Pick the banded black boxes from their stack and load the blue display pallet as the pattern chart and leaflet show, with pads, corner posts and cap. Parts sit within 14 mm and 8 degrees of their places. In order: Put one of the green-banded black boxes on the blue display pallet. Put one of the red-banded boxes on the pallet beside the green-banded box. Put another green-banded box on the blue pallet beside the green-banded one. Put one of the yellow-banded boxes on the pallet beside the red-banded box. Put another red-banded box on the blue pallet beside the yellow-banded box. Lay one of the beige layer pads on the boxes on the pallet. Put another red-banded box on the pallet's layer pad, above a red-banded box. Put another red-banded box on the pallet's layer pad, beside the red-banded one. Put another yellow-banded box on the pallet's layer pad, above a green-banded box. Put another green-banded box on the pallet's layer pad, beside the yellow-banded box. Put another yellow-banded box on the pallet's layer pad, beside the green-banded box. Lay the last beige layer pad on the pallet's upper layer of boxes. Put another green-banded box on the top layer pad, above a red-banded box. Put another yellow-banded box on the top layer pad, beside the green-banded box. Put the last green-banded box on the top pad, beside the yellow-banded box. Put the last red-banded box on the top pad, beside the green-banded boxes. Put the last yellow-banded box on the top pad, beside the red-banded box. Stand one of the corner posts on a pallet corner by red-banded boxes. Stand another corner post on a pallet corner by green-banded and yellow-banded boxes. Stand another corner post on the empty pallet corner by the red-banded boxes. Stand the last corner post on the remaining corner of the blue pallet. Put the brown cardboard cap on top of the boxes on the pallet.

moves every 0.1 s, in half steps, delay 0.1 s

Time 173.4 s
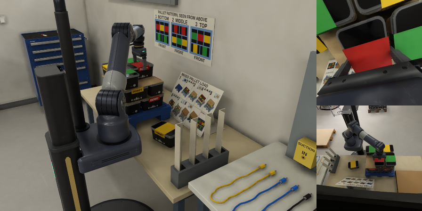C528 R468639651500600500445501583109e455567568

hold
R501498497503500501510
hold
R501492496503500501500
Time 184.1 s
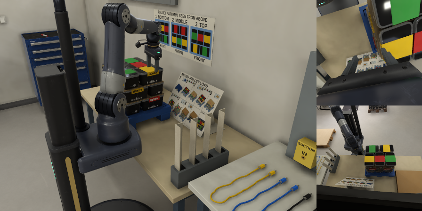C528 R490625601495599509446490583072e456542523

R530514369495500497461
R530514373
R531514373496502499500
R531514373495502497500
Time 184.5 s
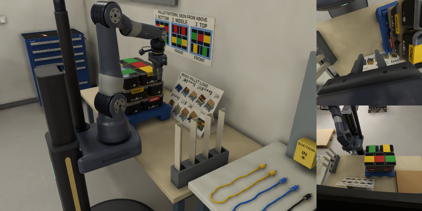C528 R496628573496600507446491584036e449539507

R531512373
R531512373495500497500
R531514373
R532514375495502497500
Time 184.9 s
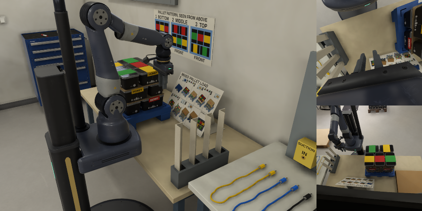C528 R504632543497600505447494584024e441539499

R533514370
R531512373495500497500
R531512373
R533514372495502497500
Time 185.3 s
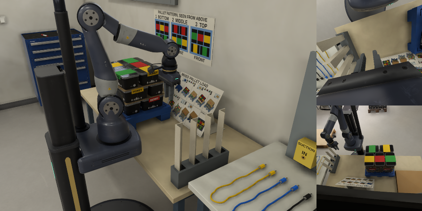C528 R510635515498600504447496585024e436539500

R531514373493502498500
R531512377
R529512390496500499500
R523510413
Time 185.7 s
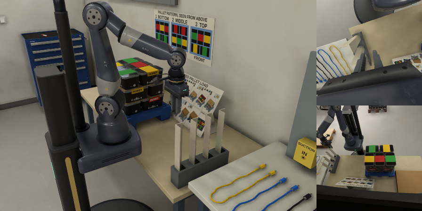C528 R516637492499600502448498585024e443539503

R516508436496500499500
R510504459
hold
hold
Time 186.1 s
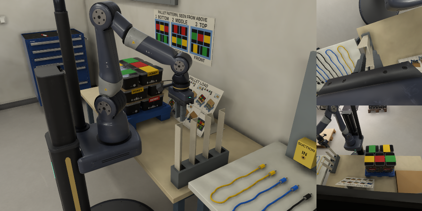C528 R519639478500600501448499585024e450539501

R502500499
hold
R500508500
R501522502
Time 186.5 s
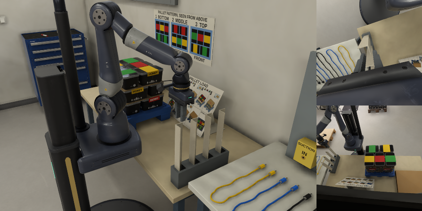C528 R520639478500600500448500585024e450539501

R501532502500502500500
R500532500
R500524500
R500514500
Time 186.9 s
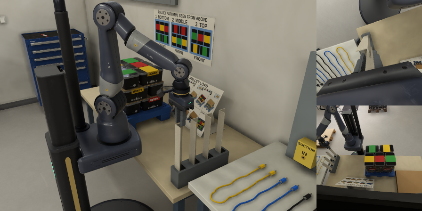C528 R520645478500600500449500586024e453539500

R500506500500500500476
R500502500
hold
hold
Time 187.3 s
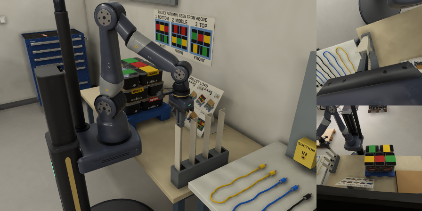C528 R520647478500600500449500586010e454539499

hold
hold
R500488500
R500470500
R500446500
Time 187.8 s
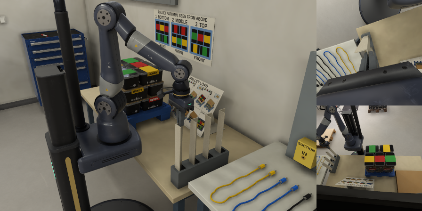C528 R520646478500600500449500586003e454539500

R497426499
R497412499
R500408500
R500420515500490500500
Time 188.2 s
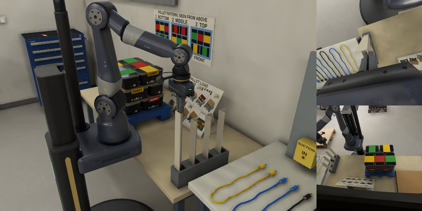C528 R520631478500600500449500586003e446539502

R498440540500474500500
R494464569500454500500
R492486595500438500500
R490498610500430500500
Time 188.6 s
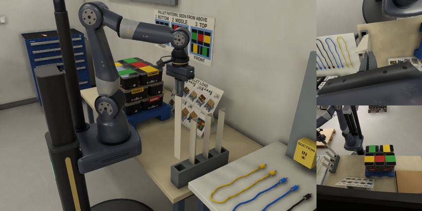C528 R519617489500600499429500570003e439539504

R491500612502428499500
R493500613503426501500
R493500613503424501500
R495502613502424499500
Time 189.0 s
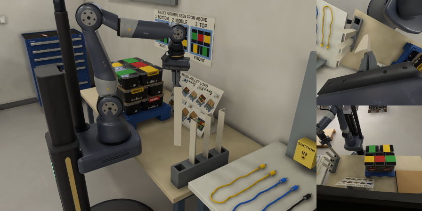C528 R517617513500600499403500523003e435539501

R496502608502426499500
R499500609501426502500
R501500611501426502500
R502502613502426499500
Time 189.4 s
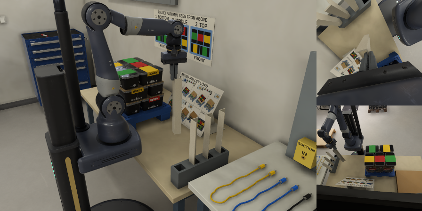C528 R516617534500600499403500475003e441539500

R503502610502426499500
R503500610502426499500
R505500610501426502500
R506502611501426502500
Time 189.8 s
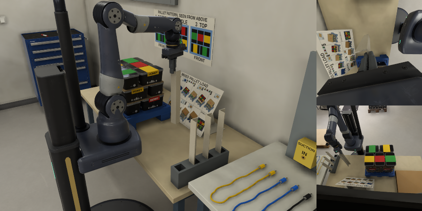C528 R516617561500600499436500423003e451539507

R508502613502426499500
R509500617502426499500
R509500615502426499500
R509502617502426499500
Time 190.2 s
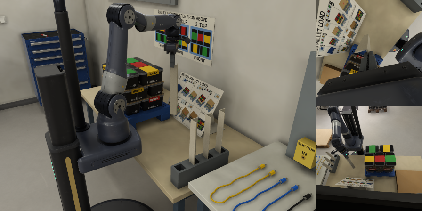C528 R518617585500600499486499401003e462542521

R511502616502426499500
R507502615500428500500
R499504605500438500500
R485508586502454499500
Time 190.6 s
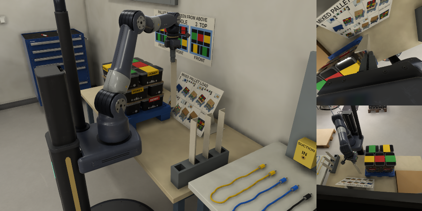C528 R519617608500600499534499406003e471550539

R469512560502474499500
R458514534502490499500
R458514519
R464512511
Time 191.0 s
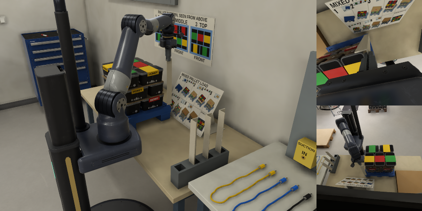C528 R512620623501600500555499417003e471556549

R470510505
R479506500
R489500499
hold
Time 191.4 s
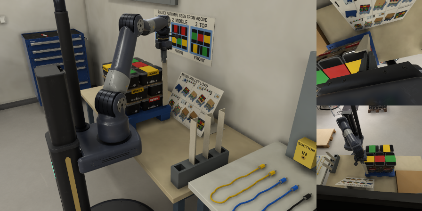C528 R506623625501600500555499416003e469555549

hold
hold
R495502497
R491506497
R491506497
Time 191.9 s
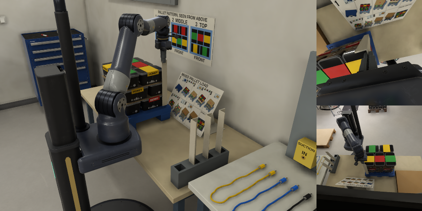C528 R506623625501600500555499416003e468555549

R497506497
R499510498
R501512497
hold
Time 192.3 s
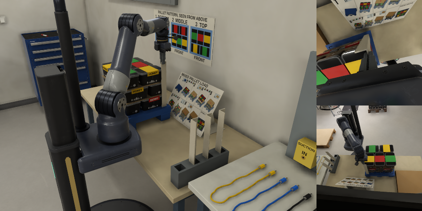C528 R505625625501600500555499416003e468555549

R499500496
hold
hold
R499508498
